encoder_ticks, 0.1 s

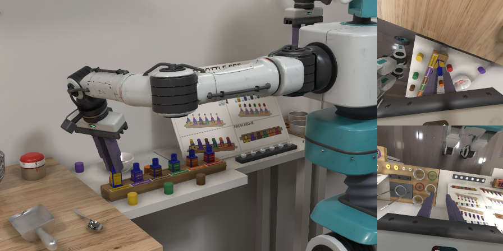R joints 116 40 -91 94 -69 104 -123, 448 -192 262, 0 0 -100, 0 100 0, 38. L joints 88 95 -92 88 112 -77 -71, 385 525 72, 20 -33 -92, 86 51 1, 16. Torso joints 379. Base. Camera -767 1040 554, 80 -52 -29, -55 -84 -2
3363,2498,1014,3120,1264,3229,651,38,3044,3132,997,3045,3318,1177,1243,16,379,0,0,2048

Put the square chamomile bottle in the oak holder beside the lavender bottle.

3363,2491,1014,3113,1264,3230,649,38,3035,3123,984,3041,3318,1188,1240,0,378,0,0,2048
